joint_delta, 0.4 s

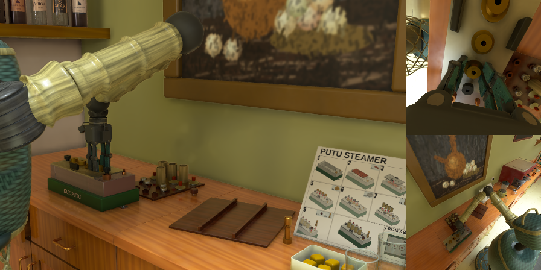R joints 113 8 64 112 -75 -61 4, 546 170 129, -1 0 -100, 100 2 -1, 37. Torso joints 727. Base. Camera -324 -1175 536, 71 68 -19, 69 -72 1

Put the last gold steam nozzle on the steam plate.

R508509514500513484493501 B500500500
